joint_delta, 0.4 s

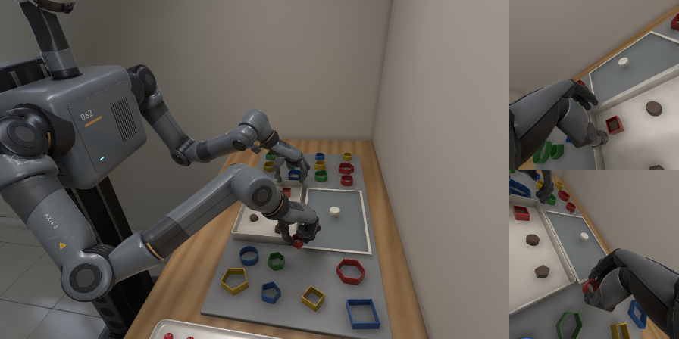R joints 30 24 -31 100 31 -74 10, 614 -73 76, 0 -1 -100, 84 54 -1, 22, tips 17 27 123, 25 66 124, 6 65 124, -13 42 57. L joints 11 12 -18 112 -5 -87 34, 564 194 75, 0 0 -100, -98 -19 0, 55, tips 17 -11 124, 27 -83 125, 6 -83 124, -13 -41 66. Torso joints 667. Base. Camera 671 -593 606, -23 82 -53, 97 22 -9

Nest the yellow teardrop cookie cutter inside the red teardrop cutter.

R497520490537615497362485t501511498i500495499m500496499r500499500 L543508517434446462635499t500500500i500500500m500500500r500500500 B500500500
